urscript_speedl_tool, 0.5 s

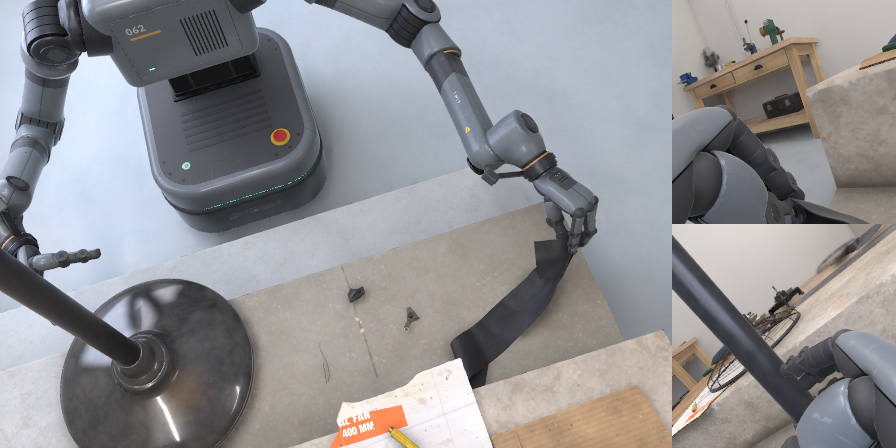R -570 1080 419, 98 18 -8, -7 -9 -99, 96, tips 17 -13 122, 29 106 124, 6 107 125, -18 107 121. L 282 1185 497, 16 79 -60, -70 51 49, 0, tips 18 -38 124, 24 -51 125, 6 -47 124, -14 -43 56. Camera 1302, -11 90 42, 99 12 0

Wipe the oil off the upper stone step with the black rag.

speedl(in_tool([0.000, 0.000, 0.000, 0.00, 0.00, 0.00]), a=5) # right
rq_move(0) # right
set_thumb([0.000, 0.000, 0.000]) # right
set_index([0.000, 0.000, 0.000]) # right
set_middle([0.000, 0.000, 0.000]) # right
set_ring([0.000, 0.000, 0.000]) # right
speedl(in_tool([0.035, -0.060, -0.134, 0.00, 0.00, 0.00]), a=5) # left
rq_move(255) # left
set_thumb([0.000, 0.000, 0.000]) # left
set_index([0.000, 0.000, 0.000]) # left
set_middle([0.000, 0.000, 0.000]) # left
set_ring([0.000, 0.000, 0.000]) # left
